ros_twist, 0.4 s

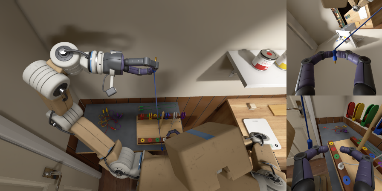R 227 91 158, 14 95 -29, 99 -15 0, 27, tips 0 -22 130, 0 21 131. L 224 187 719, 18 -97 -17, 47 24 -85, 4, tips 0 12 129, 0 -9 129. Base. Camera -75 182 1012, 57 9 -82, 15 -99 0

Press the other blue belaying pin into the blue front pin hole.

right_twist: {linear: {x: 0.000, y: 0.000, z: 0.000}, angular: {x: 0.00, y: 0.00, z: 0.00}}
right_gripper: {position: 0.027}
right_thumb: {thumb_x: 0.000, thumb_y: 0.000, thumb_z: 0.000}
right_index: {index_x: 0.000, index_y: 0.000, index_z: 0.000}
left_twist: {linear: {x: 0.000, y: 0.000, z: 0.000}, angular: {x: 0.00, y: 0.00, z: 0.00}}
left_gripper: {position: 0.000}
left_thumb: {thumb_x: 0.000, thumb_y: 0.000, thumb_z: 0.000}
left_index: {index_x: 0.000, index_y: 0.000, index_z: 0.000}
cmd_vel: {linear: {x: 0.000, y: 0.000}, angular: {z: 0.000}}
